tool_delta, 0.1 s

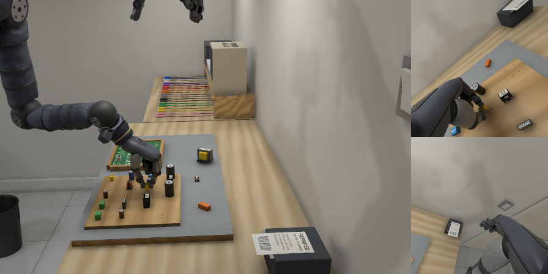R -71 57 813, 0 100 0, 96 0 -27, 96, tips 15 -12 123, 21 106 124, 4 106 125, -13 107 122, -28 104 102. L -167 521 1087, 0 100 0, -100 0 -5, 0, tips 15 -35 125, 16 -55 126, 7 -43 71, -10 -40 63, -21 -39 57. Camera 585, -1 34 94, 100 2 0

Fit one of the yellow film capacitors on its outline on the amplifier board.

R501500500 L471505475500500500501t501494498i501506498m500500498r500500498l500499498
